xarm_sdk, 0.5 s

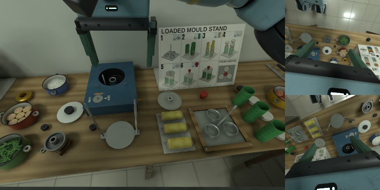R 429 46 1149, 0 0 -100, 0 100 0, 110. L 258 346 1179, 0 0 -100, 0 100 0, 110. Base. Head 0 50. Camera 184 0 1320, 64 0 -77, 0 -100 0
right.set_servo_cartesian([428.9, 45.8, 1149.3, 179.9, 0.1, 180.0])
right.set_gripper_position(850)
left.set_servo_cartesian([257.8, 345.8, 1179.3, 180.0, 0.1, 180.0])
left.set_gripper_position(850)
base.move(0.0, 0.0, 0.0)
head.move(0.0, 50.1)

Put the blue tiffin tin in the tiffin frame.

right.set_servo_cartesian([429.6, 45.8, 1149.0, 179.9, 0.1, 180.0])
left.set_servo_cartesian([258.8, 346.1, 1179.2, 180.0, 0.0, 180.0])
base.move(15.3, -16.3, 1.3)
head.move(0.1, 50.1)
